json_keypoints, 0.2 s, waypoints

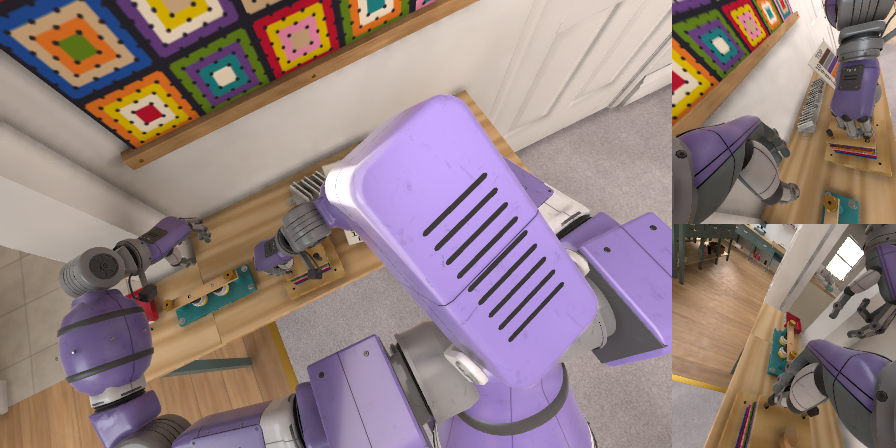R 371 276 156, 0 0 -100, 27 96 0, 0, tips 15 41 124, 24 51 125, 7 53 125, -10 40 66. L 460 414 252, 0 0 -100, -69 72 0, 39, tips 15 -19 125, 23 -74 125, 6 -74 125, -10 -40 66. Base. Camera 108 123 926, 37 0 -93, -40 -90 -16
{"right": {"points": [370.5, 276.0, 275.6, 367.9, 266.6, 155.5, 373.4, 285.8, 155.6], "thumb": [15.2, 40.7, 124.1], "index": [23.8, 51.4, 125.5], "middle": [6.6, 53.0, 125.3], "ring": [-10.2, 40.3, 66.0]}, "left": {"points": [460.7, 413.8, 372.2, 439.5, 435.2, 252.3, 480.7, 392.3, 252.1], "thumb": [15.1, -19.5, 124.6], "index": [23.3, -73.7, 124.9], "middle": [6.1, -74.2, 125.3], "ring": [-9.8, -40.5, 66.0]}, "base": [0.0, 0.0, 0.000]}

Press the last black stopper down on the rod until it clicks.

{"right": {"points": [370.6, 277.0, 272.6, 368.0, 267.6, 152.5, 373.6, 287.2, 152.6], "thumb": [16.2, 51.8, 120.1], "index": [22.3, 44.2, 122.9], "middle": [5.5, 48.0, 122.6], "ring": [-10.2, 40.3, 63.0]}, "left": {"points": [460.7, 413.8, 372.2, 439.6, 435.2, 252.3, 480.7, 392.4, 252.1], "thumb": [14.5, -19.7, 123.8], "middle": [6.0, -74.3, 125.3], "ring": [-9.9, -40.5, 66.1]}, "base": [0.0, -0.1, 0.000]}
